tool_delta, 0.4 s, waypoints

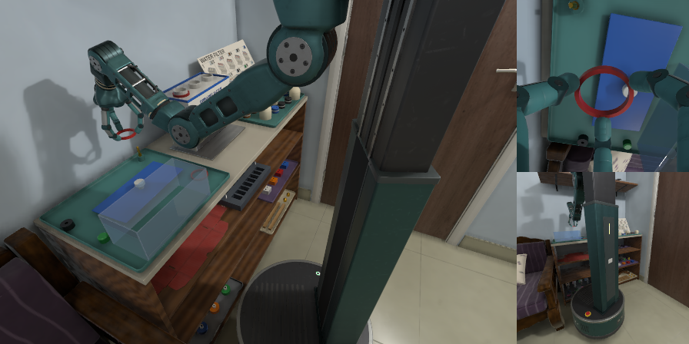R -430 404 753, 0 100 1, 73 1 -69, 54, tips 0 -35 152, 32 19 152, -29 17 152. Base. Camera 1362, -1 61 79, 100 2 0

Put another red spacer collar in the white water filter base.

R632478426500502531485t500506498i493496498m507496498 B500500500
